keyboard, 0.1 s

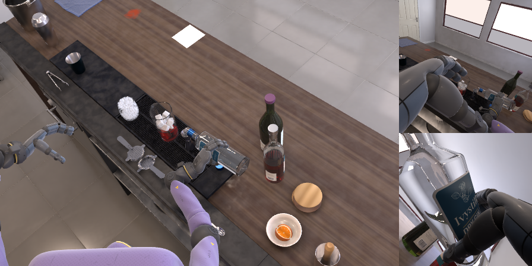R -128 1290 820, 87 43 26, 32 -87 36, 70, tips 20 -6 105, 26 80 107, 7 80 107. L -554 934 671, 80 60 -2, -3 0 -100, 83, tips 17 11 104, 26 -92 107, 7 -92 107. Camera 2472, -13 81 58, 99 16 0

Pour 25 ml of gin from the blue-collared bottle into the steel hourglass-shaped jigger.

R> x15
